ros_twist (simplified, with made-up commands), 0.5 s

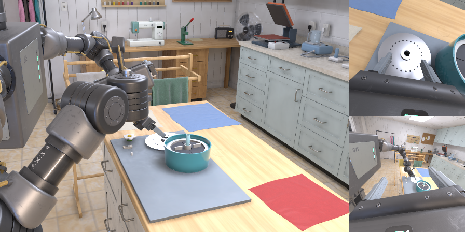R 378 -221 500, -4 100 -7, 93 6 36, 110. L 534 422 76, 68 24 -69, 33 -94 0, 76. Base. Camera 372 -1037 713, 15 92 -36, 99 -15 2

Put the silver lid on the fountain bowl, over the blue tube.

right_twist: {linear: {x: 0.000, y: 0.000, z: 0.000}, angular: {x: 0.00, y: 0.00, z: 0.00}}
right_gripper: {position: 0.110}
left_twist: {linear: {x: 0.049, y: 0.014, z: -0.050}, angular: {x: -0.01, y: -0.02, z: 0.00}}
left_gripper: {position: 0.076}
cmd_vel: {linear: {x: 0.000, y: 0.000}, angular: {z: 0.000}}
